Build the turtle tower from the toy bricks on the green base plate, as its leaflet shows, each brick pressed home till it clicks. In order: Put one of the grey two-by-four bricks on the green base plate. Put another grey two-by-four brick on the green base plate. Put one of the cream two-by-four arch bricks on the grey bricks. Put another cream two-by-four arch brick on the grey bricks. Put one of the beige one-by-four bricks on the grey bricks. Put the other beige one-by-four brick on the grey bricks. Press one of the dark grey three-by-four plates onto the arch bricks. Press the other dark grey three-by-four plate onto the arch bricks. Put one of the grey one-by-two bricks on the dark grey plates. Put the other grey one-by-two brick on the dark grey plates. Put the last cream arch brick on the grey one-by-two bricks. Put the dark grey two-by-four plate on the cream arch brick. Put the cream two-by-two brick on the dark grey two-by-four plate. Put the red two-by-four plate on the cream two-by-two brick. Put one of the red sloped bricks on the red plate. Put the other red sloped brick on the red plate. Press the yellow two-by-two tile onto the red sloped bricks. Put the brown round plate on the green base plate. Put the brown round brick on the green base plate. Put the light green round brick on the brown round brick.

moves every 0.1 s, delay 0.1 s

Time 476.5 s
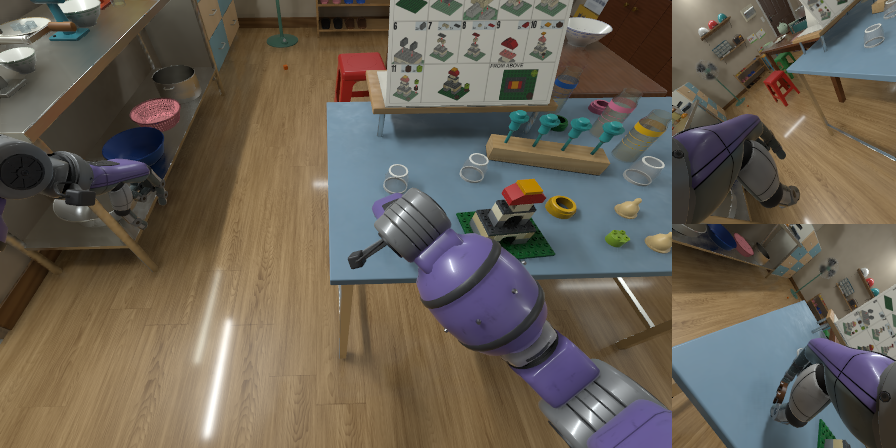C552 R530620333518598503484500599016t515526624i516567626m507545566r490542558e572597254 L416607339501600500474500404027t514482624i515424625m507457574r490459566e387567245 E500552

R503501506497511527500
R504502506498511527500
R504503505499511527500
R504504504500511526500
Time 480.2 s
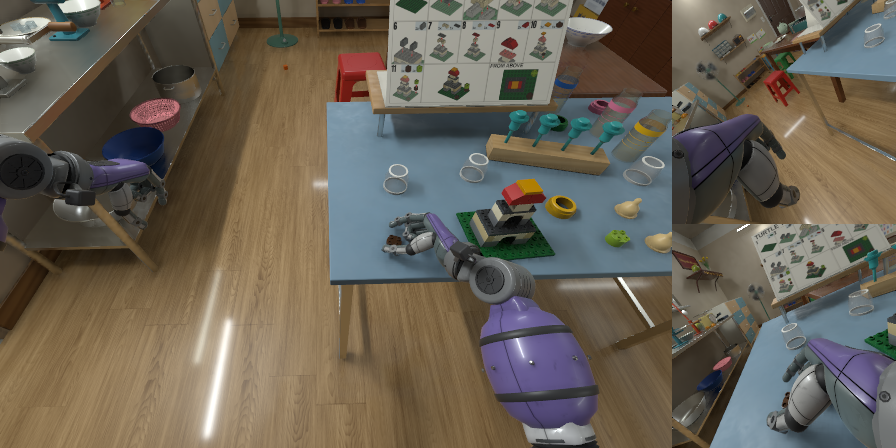C552 R529625337423558525531500595031t515515625i515578626m507544574r490540569e566606228 L416607339501600500474500404027t514482624i515424625m507457574r490459566e387567245 E500552

R497491501492500475500r500500497
R497492501492500473500e503496523
R497493501492500473500e505494528
R498493502491500473500
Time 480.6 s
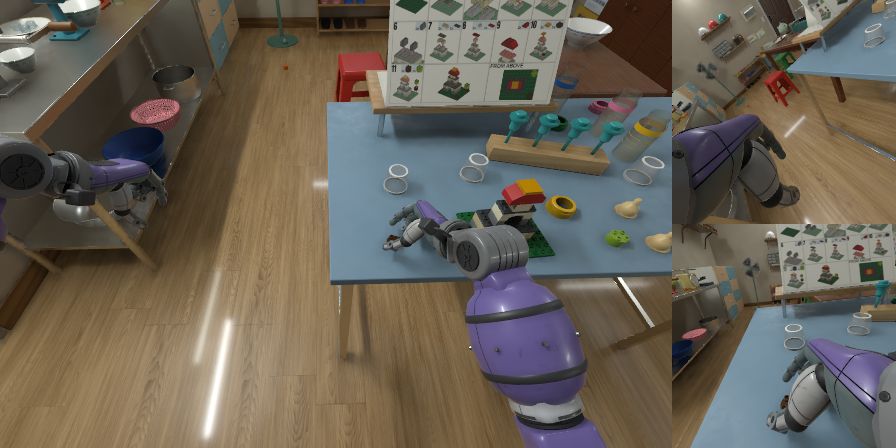C552 R529622337450585516531500595031t515515625i515578626m507544574r490540566e566605237 L416607339501600500474500404027t514482624i515424625m507457574r490459566e387567245 E500552

R498493501491500474500
R497493501491500474500
R496494501491500473500e492490535
R496495501492500475500e499486536
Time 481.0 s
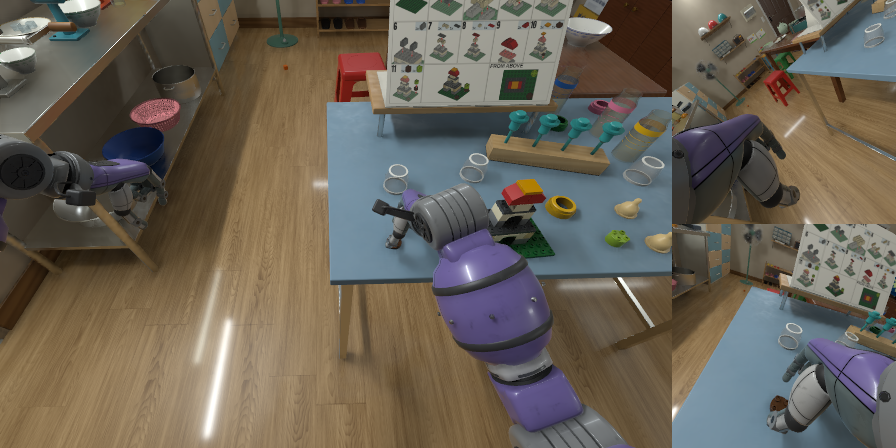C552 R529620337486599504532500595031t515515625i515578626m507544574r490540566e562602250 L416607339501600500474500404027t514482624i515424625m507457574r490459566e387567245 E500552

R498497501495500484500e503489525
hold
R500500500
hold
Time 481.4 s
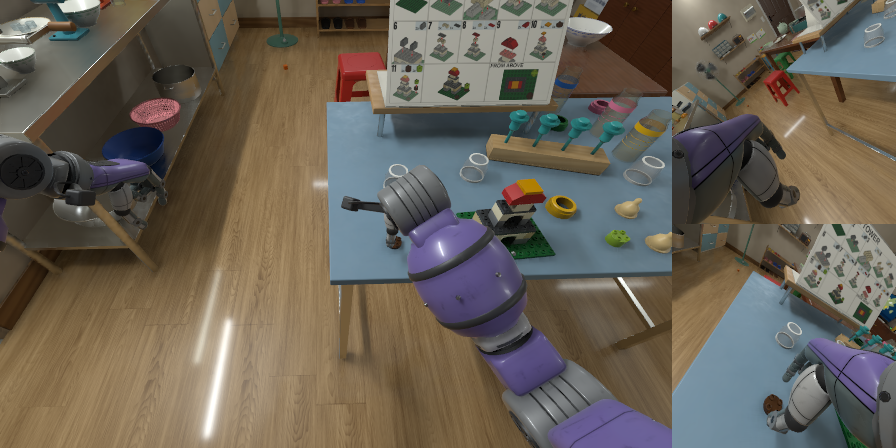C552 R529619337500600500532500595031t515515625i515578626m507544574r490540566e563599257 L416606339501600500474500404027t514482624i515424625m507457574r490459566e387567245 E500552

R500499500
R500493500
R501486500
R501482500
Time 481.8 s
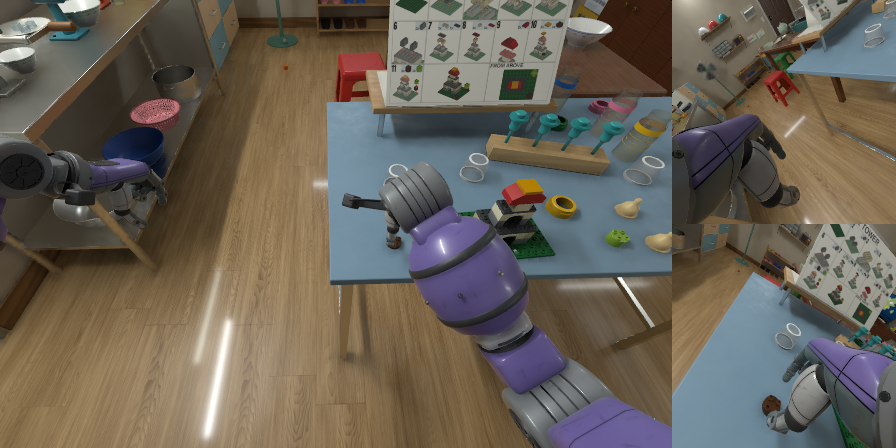C552 R530616337500600500532500595031t515515625i515578626m507544574r490540566e563598258 L416606339501600500474500404027t514482624i515424625m507457574r490459566e387567245 E500552

R502482499
R501488499
hold
R500499500
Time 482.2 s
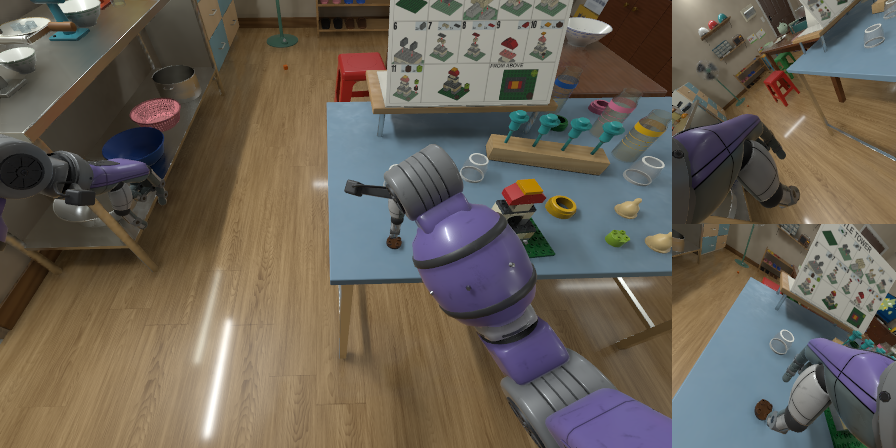C552 R530611337499600500532500595031t515515625i515578626m507544574r490540566e563597259 L416606339501600500474500404027t514482624i515424625m507457574r490459566e387567245 E500552

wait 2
Rt500497500i500504500
Rt500489501i500513501
Rt500479500i500521499
Rt500477499i500521498
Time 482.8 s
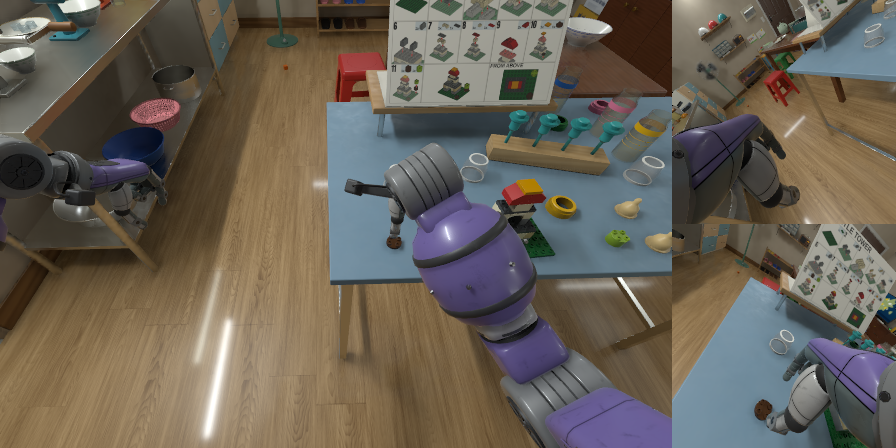C552 R530611337500600500532500595041t515509625i515587627m507544574r490540566e563597259 L416607339501600500474500404027t514482624i515424625m507457574r490459566e387567245 E500552

Rt500483497i500515497
Rt500491498
hold
hold
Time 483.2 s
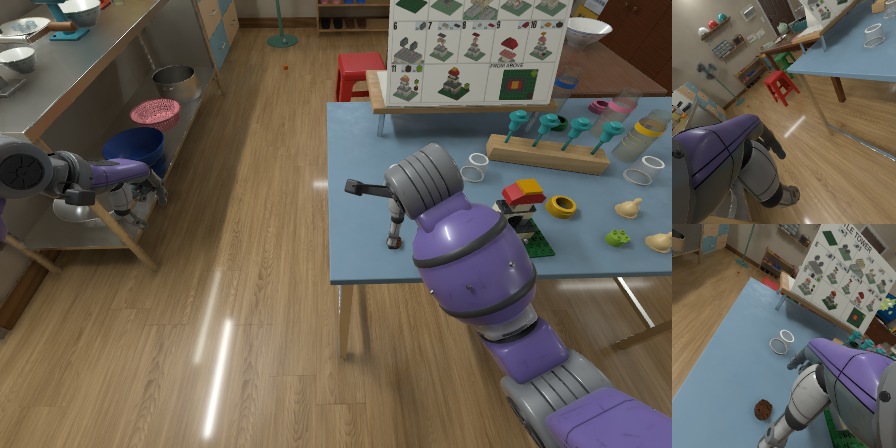C552 R530611337500600500532500595072t515488623i515605624m507544574r490540566e563597259 L416606339501600500474500404027t514482624i515424625m507457574r490459566e387567245 E500552

hold
R501511499500500499500t500501500i500495501
R503522499t500505501i500494502
R503527499500501500500t500505501
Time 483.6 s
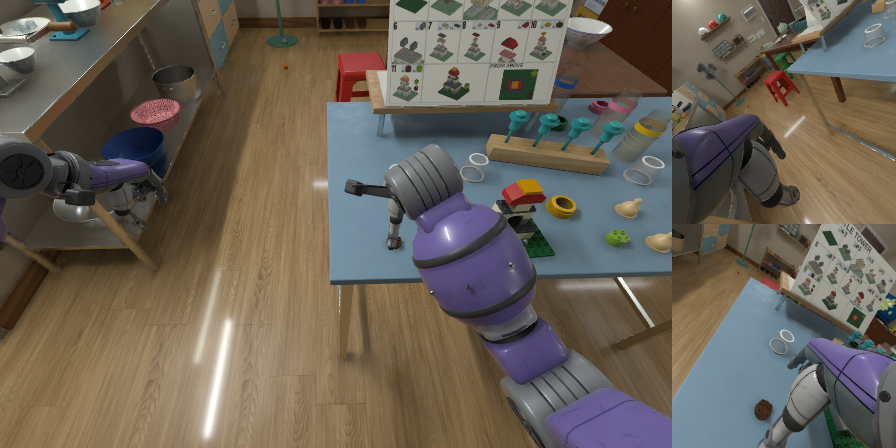C552 R530614337500600500531500595070t515488623i515603624m507544574r490540566e563598257 L416607339501600500474500404027t514482624i515424625m507457574r490459566e387567245 E500552

R503522499t500505501
R501514499
Ri500499500
hold
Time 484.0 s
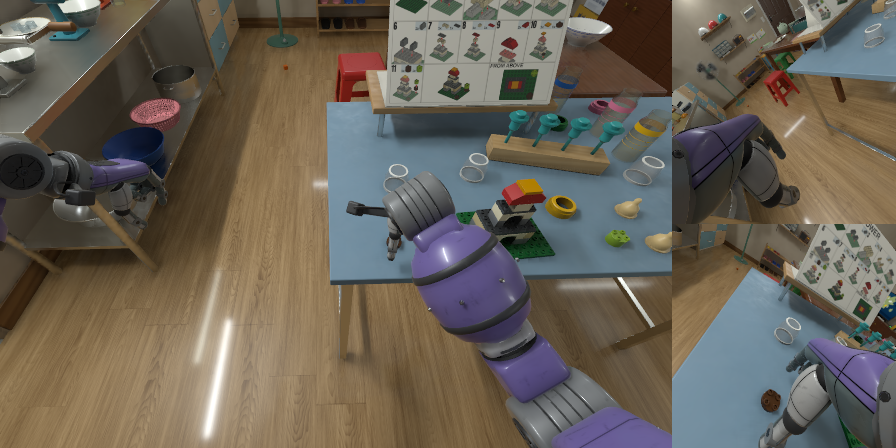C552 R531622336500600500532500595062t515494624i515599626m507544574r490540566e564600254 L416606339501600500474500404027t514482624i515424625m507457574r490459566e387567245 E500552

hold
R500500500t500503500i500498500
R500501500t500509500i500493500
Rt500511497i500489495
Rt500512491i500490493
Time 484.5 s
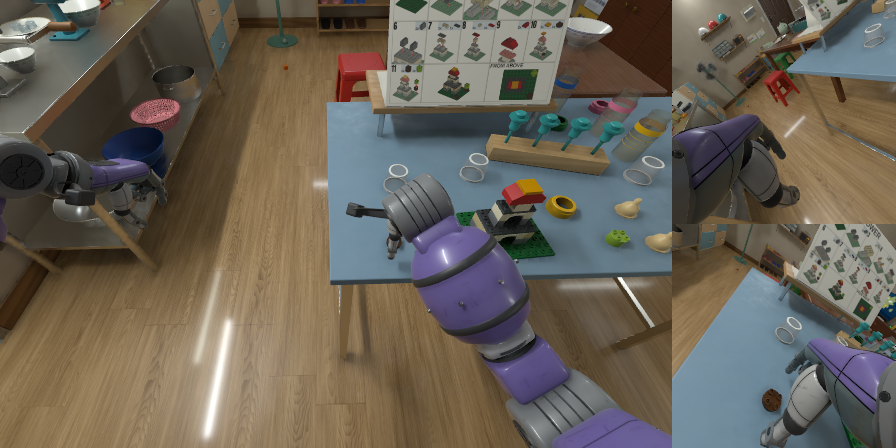C552 R531622336500600500532500595047t515504623i515589624m507544574r490540566e564600254 L416606339501600500474500404027t514482624i515424625m507457574r490459566e387567245 E500552

R500501500t500512484i500490486
Rt500510485i501489486
Rt501511490i502489490
Rt500505496i501491495
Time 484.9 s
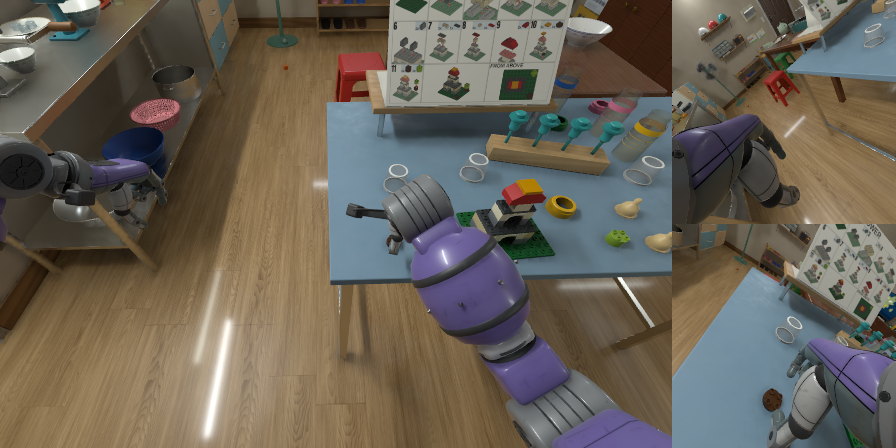C552 R531622336500600500532500595029t516516608i516576609m507544574r490540566e564600254 L416606339501600500474500404027t514482624i515424625m507457574r490459566e387567245 E500552

R501501500i500498499
Ri500499499
R500501500t500503499i500497499m500500499r500500499
Rt500501500i500498500m499500500
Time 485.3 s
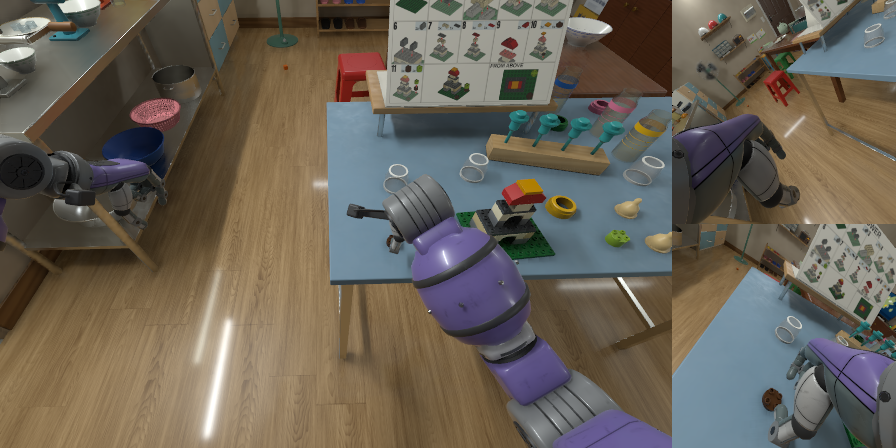C552 R532623336500600500532500595024t516519606i517573607m507544574r490540566e564600254 L416606339501600500474500404027t514482624i515424625m507457574r490459566e387567245 E500552

Ri500498500
Rt501505499i501495499m500500498r500500498
R500501500t501501500i500499500m501500500r500500501
R500502500t501501500i500501500m500500501r500500501
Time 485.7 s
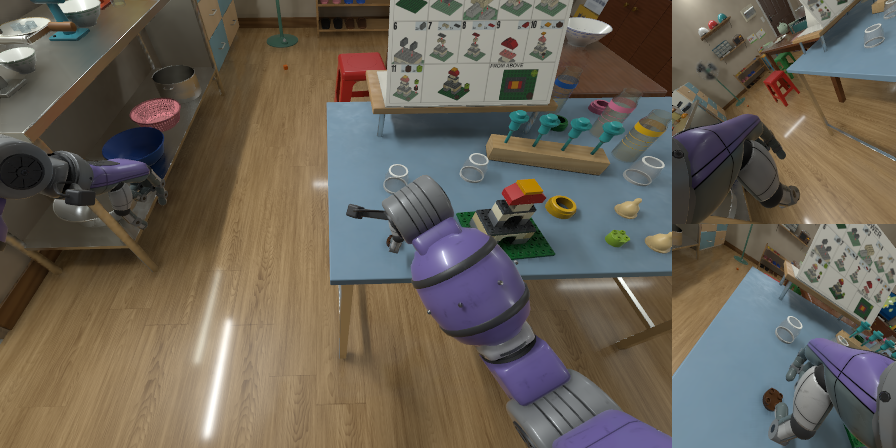C552 R531623336500600500532500595018t516523606i517568607m506544573r490540565e564600254 L416606339501600500474500404027t514482624i515424625m507457574r490459566e387567245 E500552

R500508500
R500513501
R500516500
R500515500
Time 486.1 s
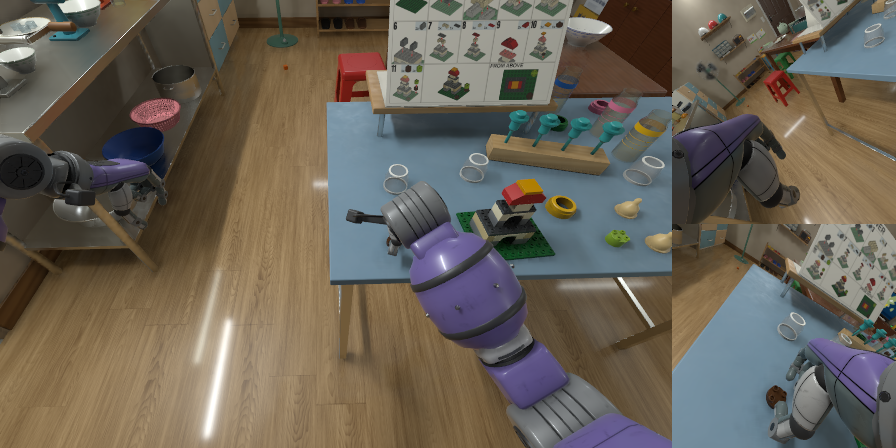C552 R531628337500600500532500595021t517522606i517571607m506544575r490540566e564600252 L416607339501600500474500404027t514482624i515424625m507457574r490459566e387567245 E500552

R500512500
R500507500t500503500i500498500
R500505500t500505500i500495500
R500502500500500499500
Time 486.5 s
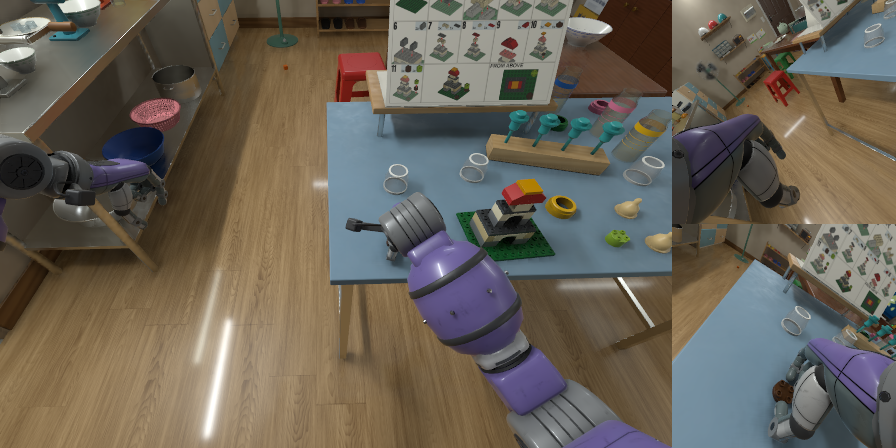C552 R531631337500600500532500595018t517524606i517569607m506544575r490540566e563601251 L416606339501600500474500404027t514482624i515424625m507457574r490459566e387567245 E500552

R500501500i500495500
Rt500500499i500498499
Rt500505498i501494498m500500497r500500498
Rr500500497
R500498500t501507498i501493498m500500497
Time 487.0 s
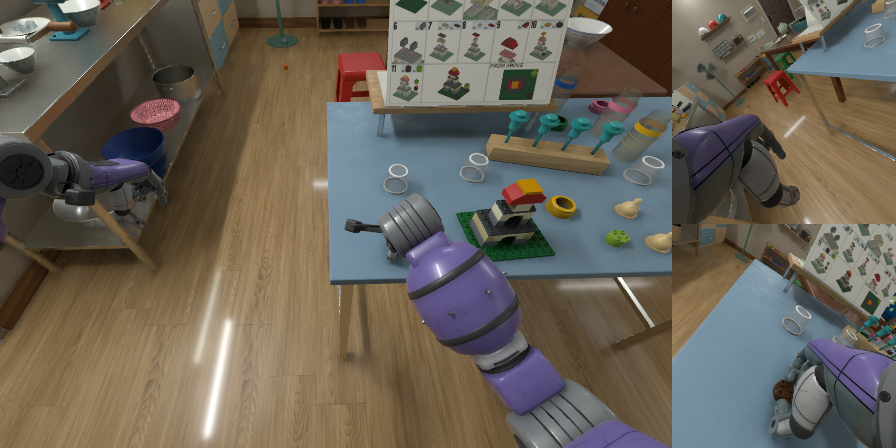C552 R531631337501600500532500595015t517525606i517567607m506544572r490540565e563601251 L416606339501600500474500404027t514482624i515424625m507457574r490459566e387567245 E500552

R500495500t501507498m500500497r500500497
R500492500t501508497i501491497m501500497r500500497
R500489500t501509496i502491496m501500497e503497504
R500484500t501510496i502490496m500500497r500501497e503496506
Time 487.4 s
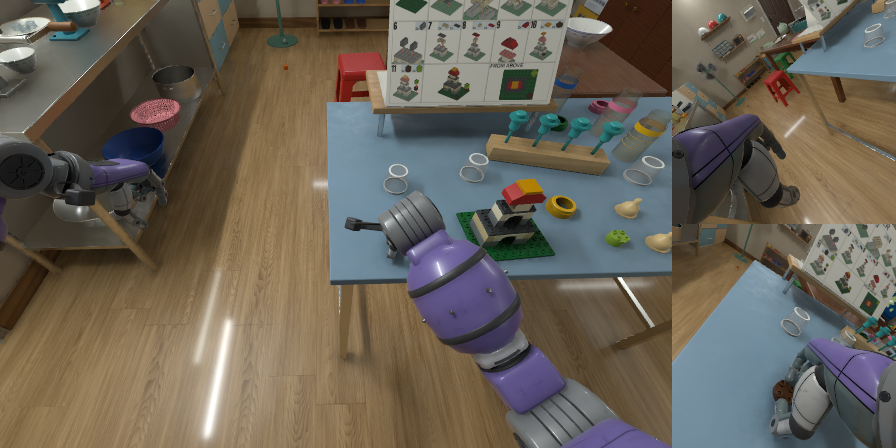C552 R531629336501600500532500595015t517525607i517567608m506544569r490540561e564600252 L416607339501600500474500404027t514482624i515424625m507457574r490459566e387567245 E500552

R500481501e501497507
R500487500t501511496i502489495m500500497r500501498e500498505
hold
Rt501513495i502487494m500501498r500501498
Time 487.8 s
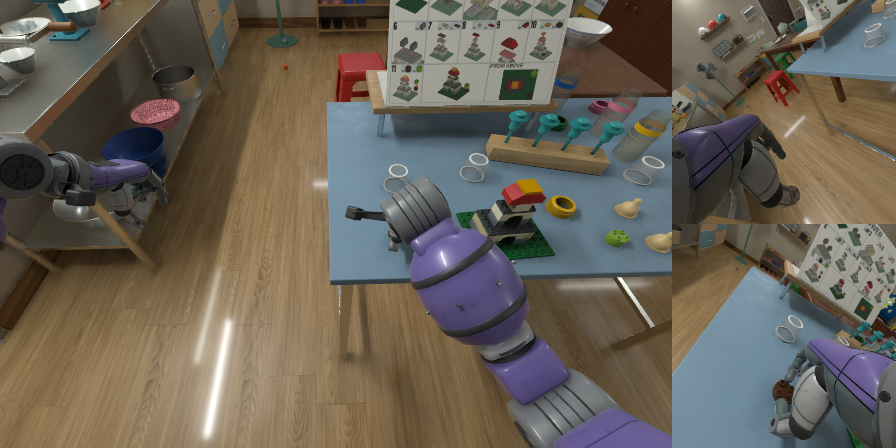C552 R532623336501600500532500595015t518526607i518567608m506544566r490541559e564599254 L416607339501600500474500404027t514482624i515424625m507457574r490459566e387567245 E500552

hold
R501498500
R508488500500499500500t500514494i502486493m500500499r500501499
R516477500500497501500
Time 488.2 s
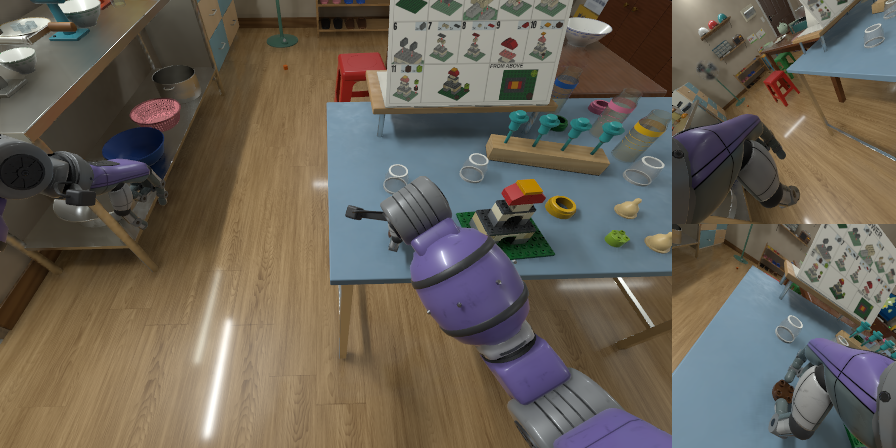C552 R532623336501600500532500595016t518525607i518567608m506545564r490542557e565599254 L416607339501600500474500404027t514482624i515424625m507457574r490459566e387567245 E500552

R525465499500495501500
R532457499501494500500
R536453498501494500500
R538455498500493500500
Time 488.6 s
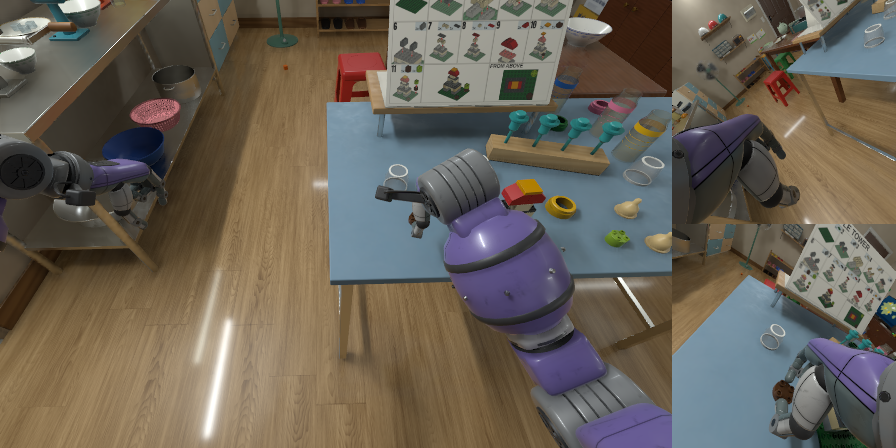C552 R543607336500600501525499597015t517525607i517567608m506545564r490543556e574595257 L416607339501600500474500404027t514482624i515424625m507457574r490459566e387567245 E500552

R543460498500493500500
R550466498500493501500
R555476498500494501500
R559485498500494500500
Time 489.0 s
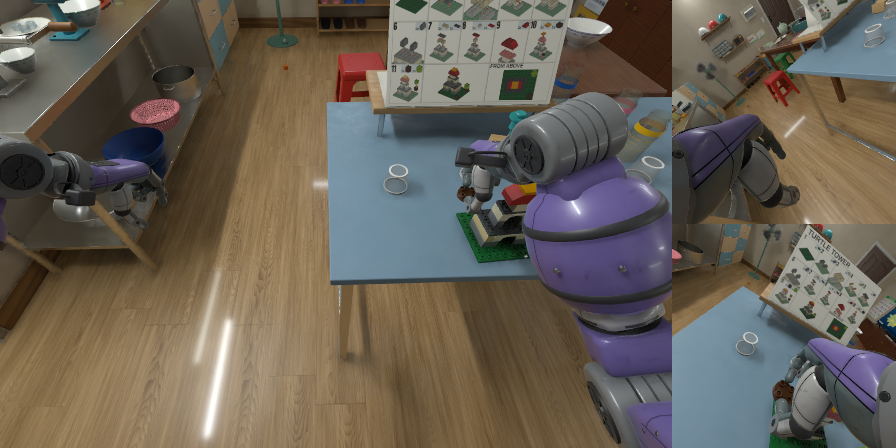C552 R565590335499600502514498599015t517525607i517567608m506545564r490543556e588588257 L416607339501600500474500404027t514482624i515424625m507457574r490459566e387567245 E500552

R559494497500493500500
R560498497500493501500
R560505497500494501500
R558512498501494500500
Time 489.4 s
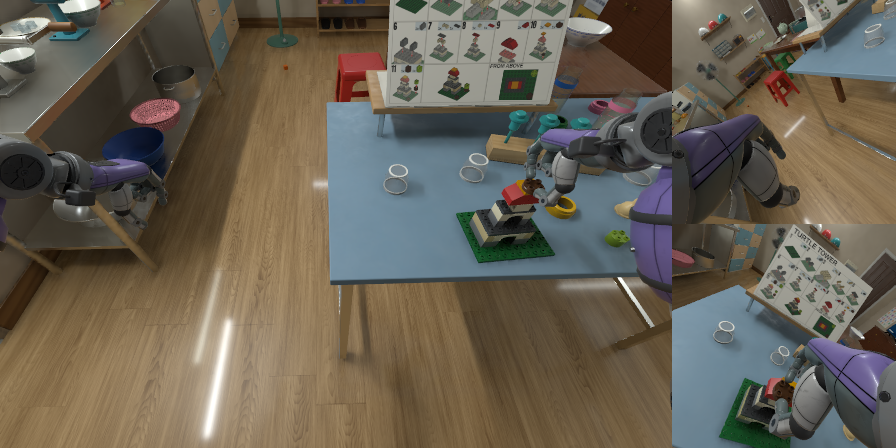C552 R591589334498600502504499600015t517525607i517567608m506545564r490543556e600583248 L416607339501600500474500404027t514482624i515424625m507457574r490459566e387567245 E500552

R548527498501494500500
R538541498500494500500
R522551499500494500500
R510555500501494500500
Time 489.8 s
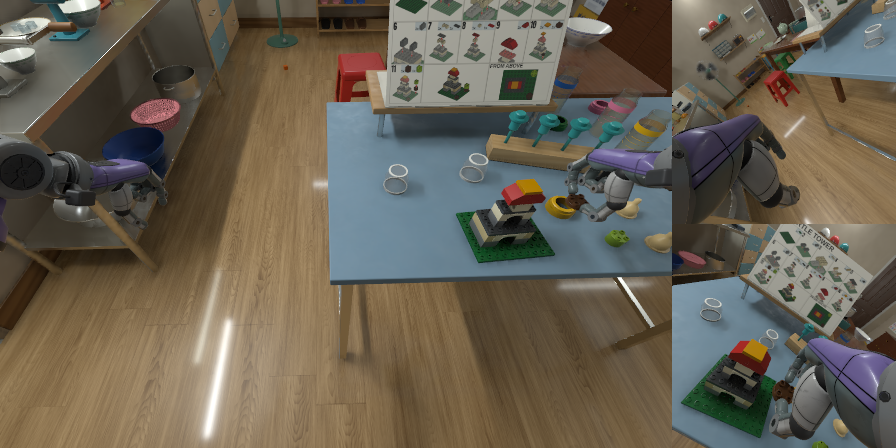C552 R606602333497600502496498600015t517525607i517567608m506545564r490543556e602584240 L416607339501600500474500404027t514482624i515424625m507457574r490459566e387567245 E500552

R502548500501495500500
R500539499500496500500
R500525500
R499517500
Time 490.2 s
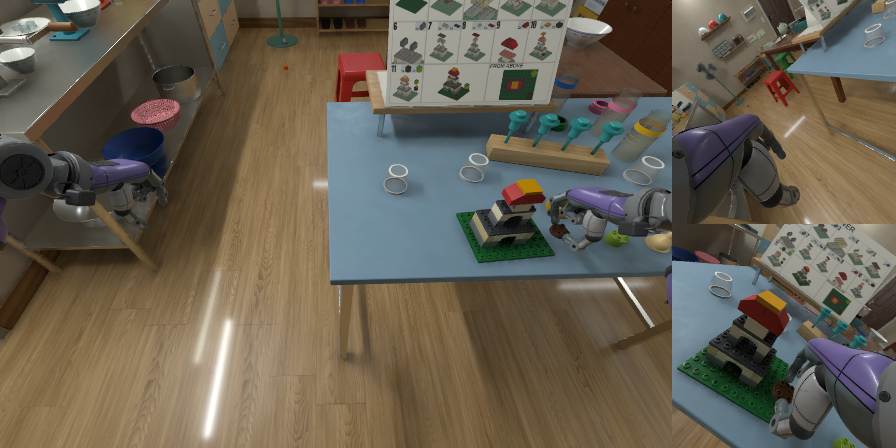C552 R608620333497600502489498599015t517525607i517567608m506545564r490543556e599588237 L416607339501600500474500404027t514482624i515424625m507457574r490459566e387567245 E500552

R499508500
hold
hold
hold
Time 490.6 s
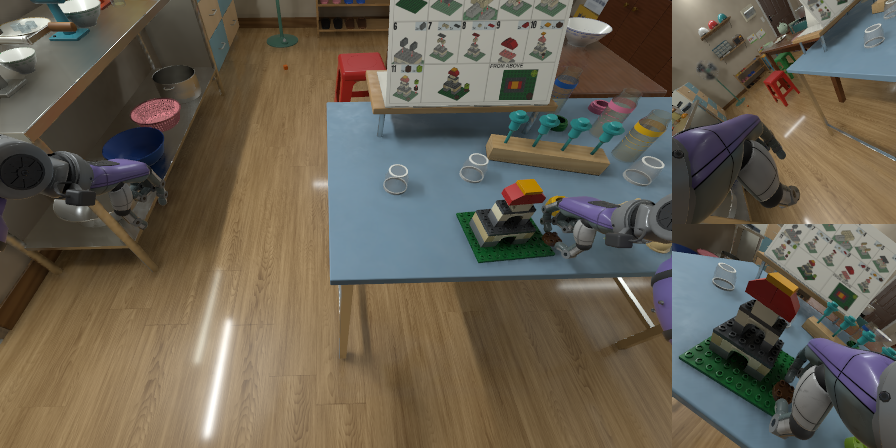C552 R607623333497600502489498599015t517525607i517567608m506545564r490543556e598588237 L416607339501600500474500404027t514482624i515424625m507457574r490459566e387567245 E500552

R500505499500499500500
R500510497499499500500
R500512497
R500510499
R499508500
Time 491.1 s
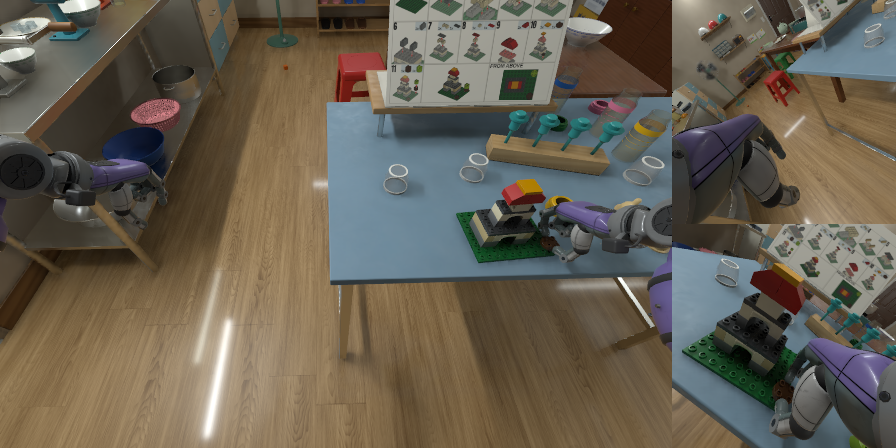C552 R608627332497600501488499599015t517525607i517567608m506545564r490543556e598589237 L416607339501600500474500404027t514482624i515424625m507457574r490459566e387567245 E500552

R500506500
R500504500
hold
hold
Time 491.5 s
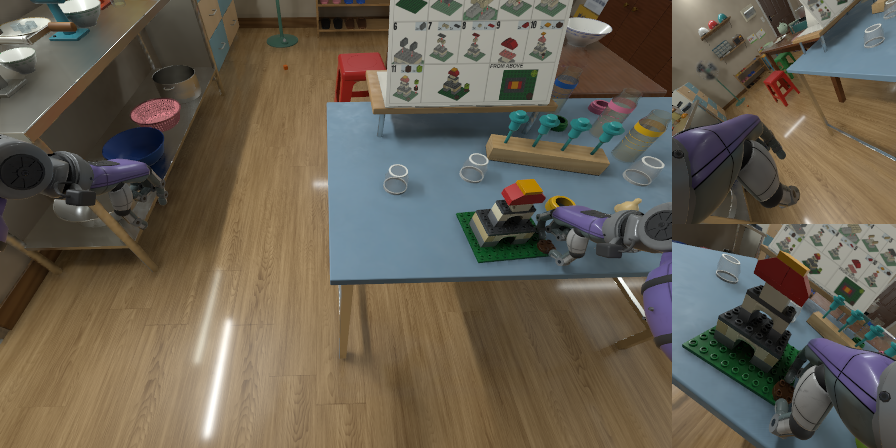C552 R608629332497600501489498599015t517525607i517567608m506545564r490543556e597589237 L416607339501600500474500404027t514482624i515424625m507457574r490459566e387567245 E500552

R500504500
R500508499
R500510499
R500512498
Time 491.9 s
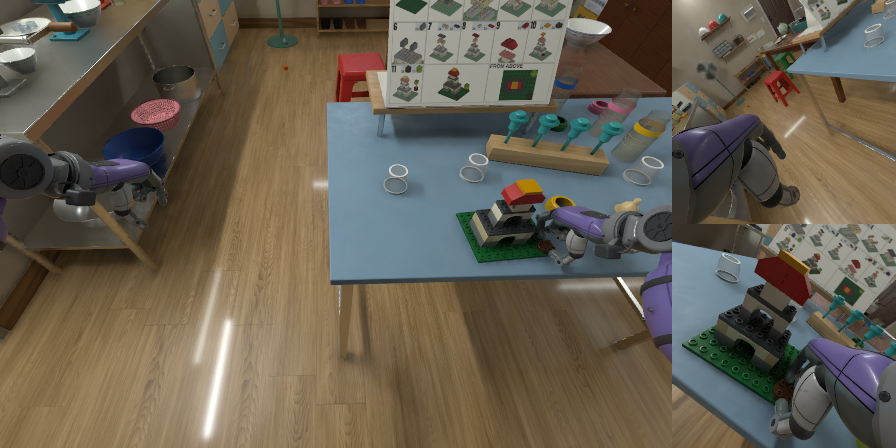C552 R608630332497600502489498599015t517526607i517567608m506545564r490543556e597589237 L416607339501600500474500404027t514482624i515424625m507457574r490459566e387567245 E500552

R500510498
hold
R500505500
R500502500
R500501500
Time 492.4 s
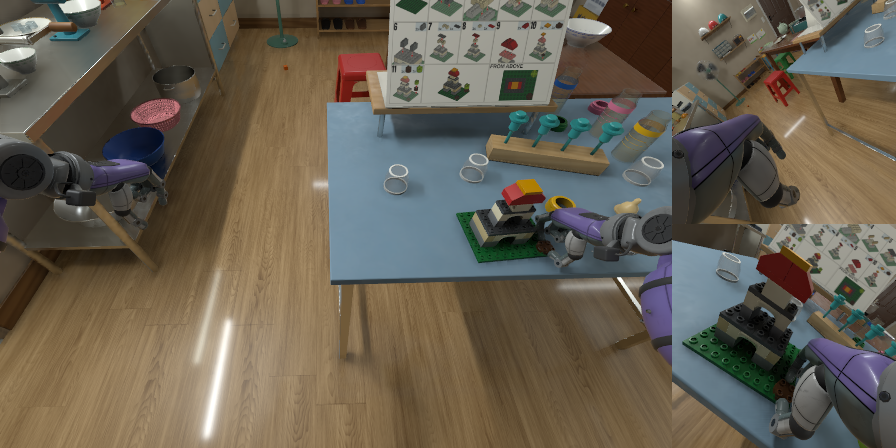C552 R608630332497600502489498599016t517526606i517567607m506545564r490543556e597589237 L416607339501600500474500404027t514482624i515424625m507457574r490459566e387567245 E500552

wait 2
R500501500t500507498i501493498
R500500500t500500499i500499500
Rt500499500i500501500
R500499500t500498500i500502500
R500497500t500497500i500503500
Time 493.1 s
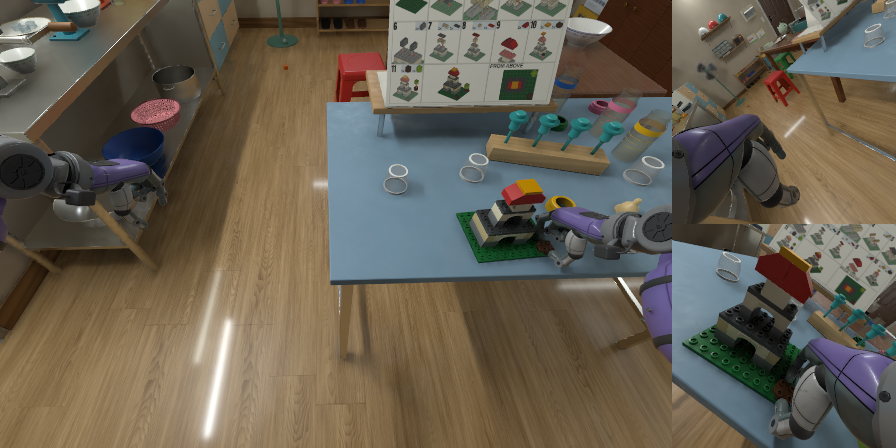C552 R607630332497600501488499599017t517524606i517568608m506545564r490543556e597589236 L416607339501600500474500404027t514482624i515424625m507457574r490459566e387567245 E500552

R500495500i500504500m500500502r500499501
R500492500m500499505r500498505
R500491500m500500506r500499505e500500502
R500494500m500500506r500499505
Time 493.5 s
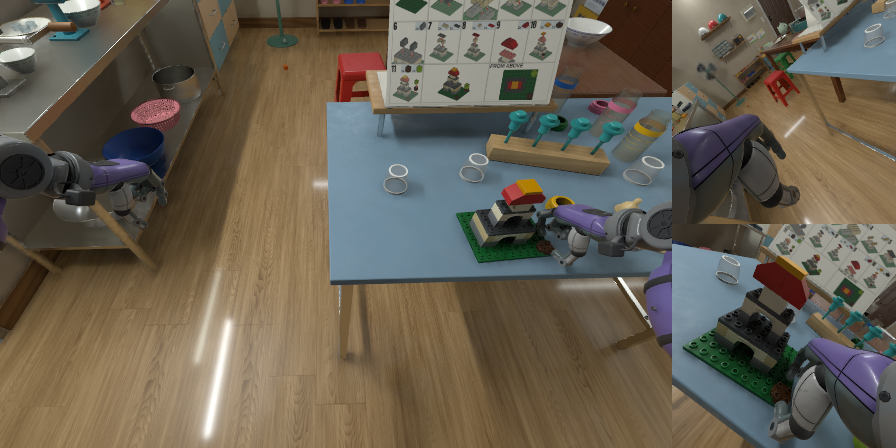C552 R608627332497600501488499599021t517522606i517572608m506544568r490541560e598589237 L416607339501600500474500404027t514482624i515424625m507457574r490459566e387567245 E500552

Rm500500506r500499505
hold
Rr500499503
R501498501
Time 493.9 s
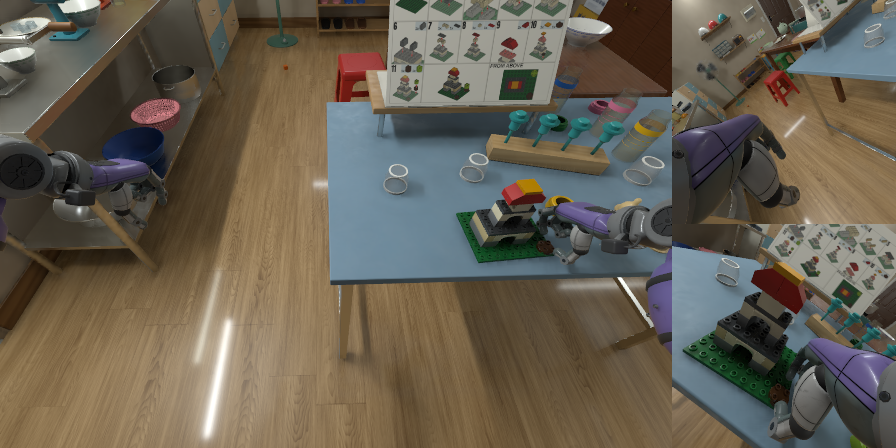C552 R607626332497600501488499599021t517522606i517572608m506544574r490540565e597589237 L416607339501600500474500404027t514482624i515424625m507457574r490459566e387567245 E500552

R504490503499503500500
R508480506499506499500
R514466510500510499500
R518457512500514499500
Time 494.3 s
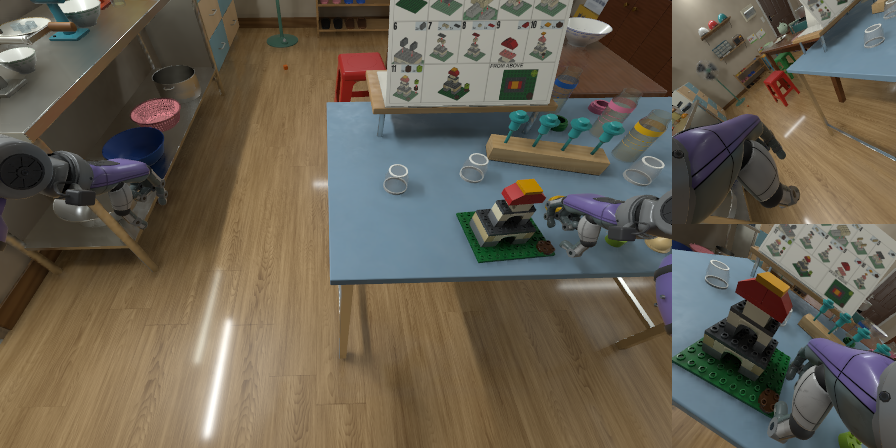C552 R612616335498600501499499600021t517522606i517572608m506544574r490540566e599587240 L416607339501600500474500404027t514482624i515424625m507457574r490459566e387567245 E500552

R521448514500516499500
R521448514499516499500
R518456512499514500500
R512468509500510500500
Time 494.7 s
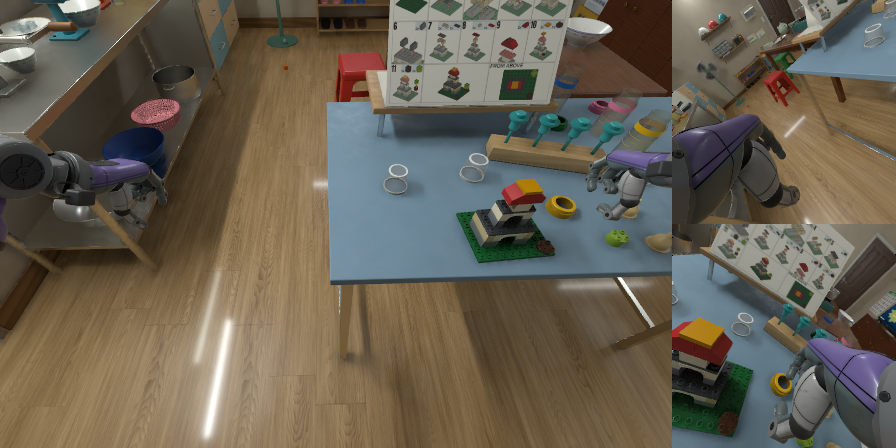C552 R619598340498600500519500598021t517522606i517572608m506544574r490540566e603579249 L416607339501600500474500404027t514482624i515424625m507457574r490459566e387567245 E500552

R506483505500505500500
R503494501500502499500
hold
R500500500
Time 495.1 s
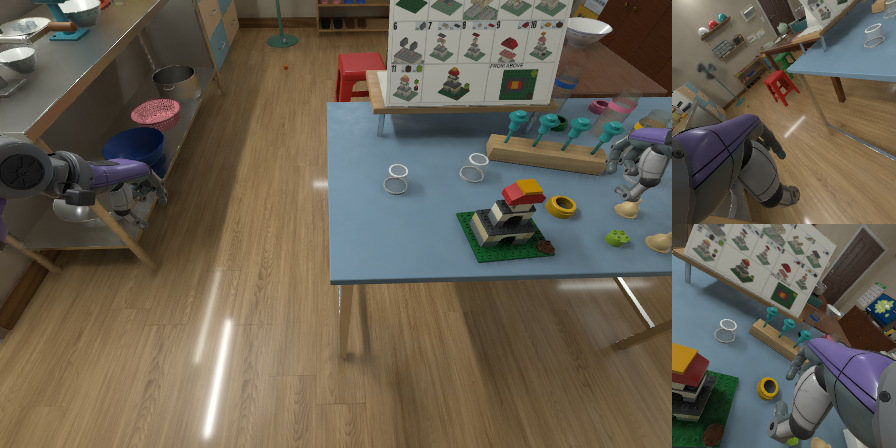C552 R621593341499600501524500597021t517522606i517572608m506544574r490540566e604577251 L416607339501600500474500404027t514482624i515424625m507457574r490459566e387567245 E500552

Ri499500500
Rt500498504i499503506
Rt501489513i498514514
Rt501478517i498526516
Rt500471512i500529509
Rt499476504i500518502
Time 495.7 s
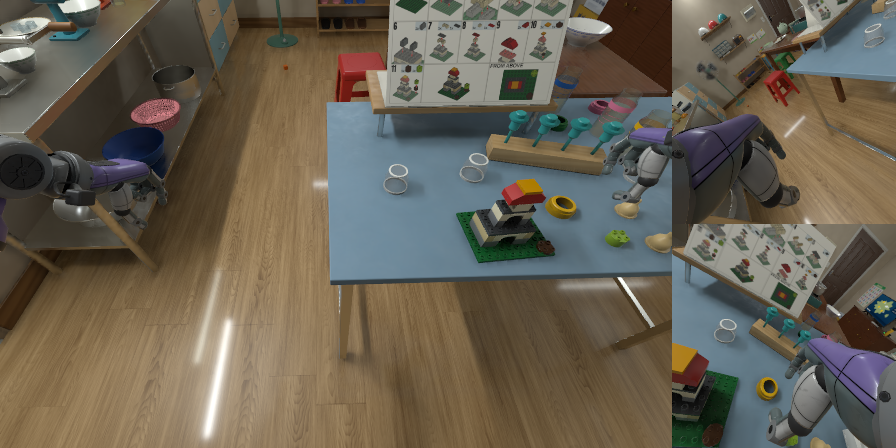C552 R621593341499600500524500597046t518507622i514593624m506544574r490540566e604577251 L416607339501600500474500404027t514482624i515424625m507457574r490459566e387567245 E500552

Rt499487500i501508499
Rt498496500
Rt498498500
hold
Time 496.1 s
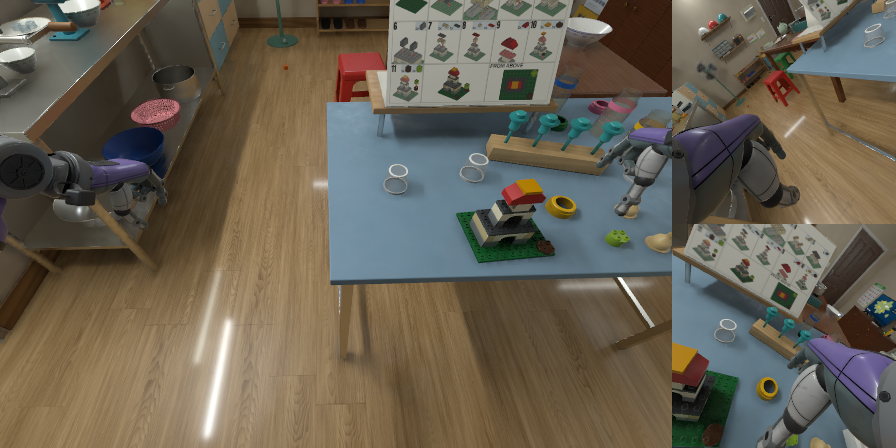C552 R621593341499600500524500597071t516489623i515606624m506544574r490540566e604577251 L416607339501600500474500404027t514482624i515424625m507457574r490459566e387567245 E500552

hold
B500498500
B500496501
B501493502
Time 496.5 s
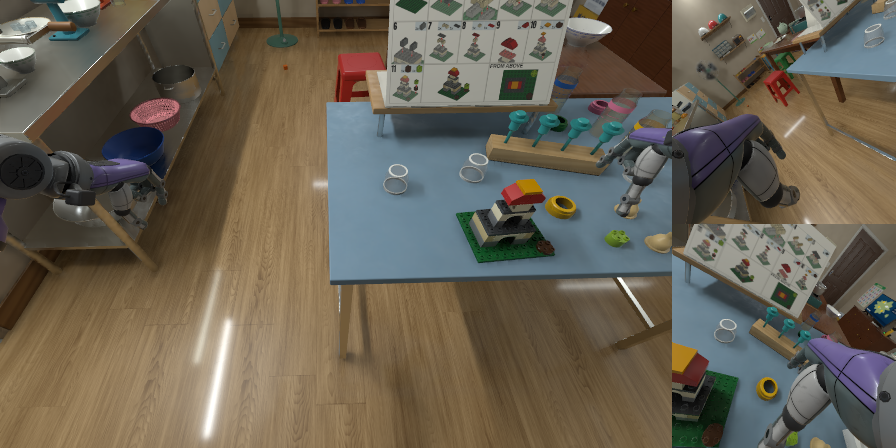C552 R621593341499600500524500597072t515488623i515606624m506544574r490540566e604577251 L416607339501600500474500404027t514482624i515424625m507457574r490459566e387567245 E500552

B501491503
B501489504
B501487505
B502485505
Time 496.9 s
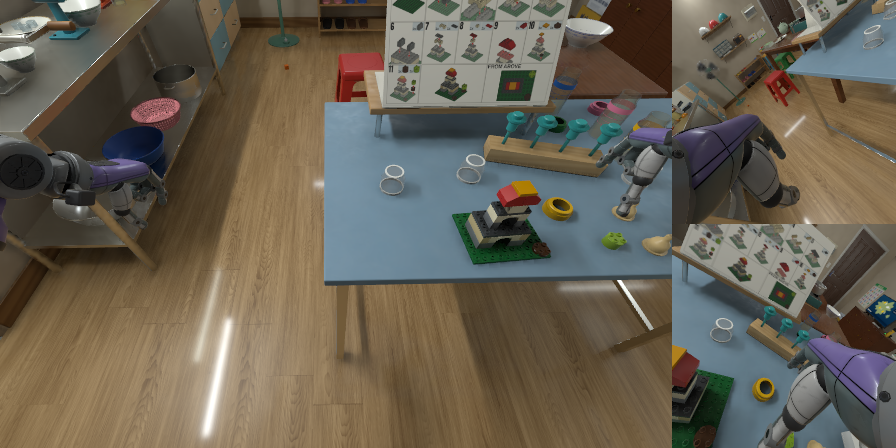C552 R621593341499600500524500597072t515488623i515606624m506544574r490540566e604577251 L416607339501600500474500404027t514482624i515424625m507457574r490459566e387567245 E500552

B502483506
B503480506
B503479507
B503477508
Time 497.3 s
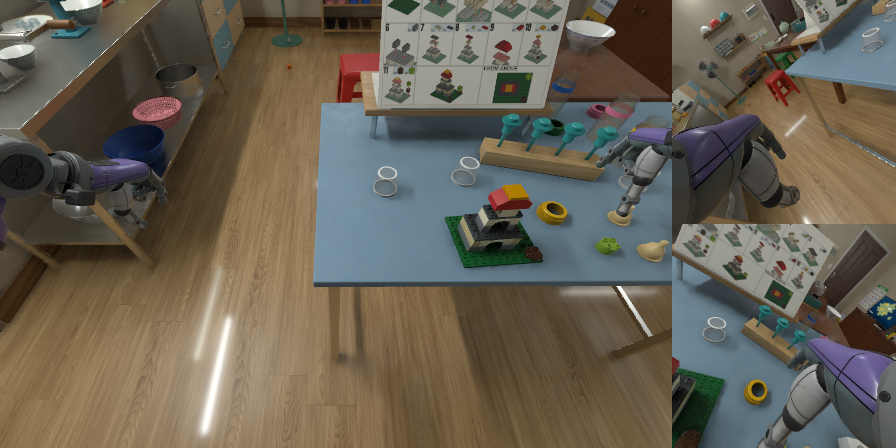C552 R621593341499600500524500597072t515488623i515606624m506544574r490540566e604577251 L416607339501600500474500404027t514482624i515424625m507457574r490459566e387567245 E500552

B503475509
B503473509
B503471509
B503470510
